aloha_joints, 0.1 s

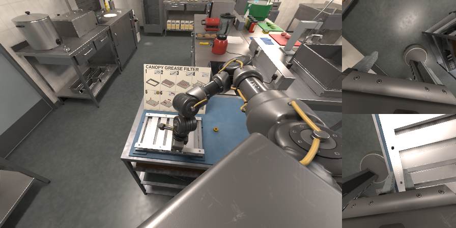R joints 78 47 -109 130 -62 -30 -62, 378 -244 78, 13 16 -98, 75 -66 0, 23. L joints -28 125 23 116 -67 23 136, 418 475 326, 0 0 -100, 0 -100 0, 110. Torso joints 905. Base. Head -35 48. Camera 115 -45 699, 55 -38 -74, -57 -82 0
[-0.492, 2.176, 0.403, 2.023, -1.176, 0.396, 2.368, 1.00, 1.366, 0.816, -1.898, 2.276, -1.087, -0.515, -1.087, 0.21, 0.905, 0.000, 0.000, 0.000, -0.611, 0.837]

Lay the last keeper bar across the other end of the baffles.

[-0.492, 2.176, 0.403, 2.022, -1.176, 0.395, 2.367, 1.00, 1.363, 0.817, -1.897, 2.275, -1.085, -0.517, -1.090, 0.00, 0.905, 0.000, 0.000, 0.000, -0.611, 0.837]
